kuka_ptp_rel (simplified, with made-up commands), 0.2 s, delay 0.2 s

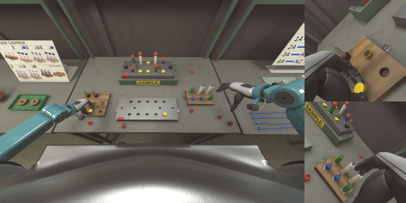R joints -17 54 18 131 53 -71 12, 360 -367 202, 0 0 -100, 98 20 0, 96, tips 15 -12 123, 23 106 124, 6 106 125. L joints -12 58 -14 105 31 -40 32, 378 402 37, 0 0 -100, -100 1 0, 18, tips 15 -29 124, 24 -62 125, 7 -62 125. Torso joints 446. Base. Head 0 60. Camera 97 0 636, 50 0 -87, 0 -100 0

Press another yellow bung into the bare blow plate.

L: GRIP(2.0)
L: SET_thumb({thumb_x 0.0, thumb_y -1.5, thumb_z -0.1})
L: SET_index({index_x -0.1, index_y 1.3, index_z -0.2})
L: SET_middle({middle_x 0.5, middle_y 1.3, middle_z -0.1})
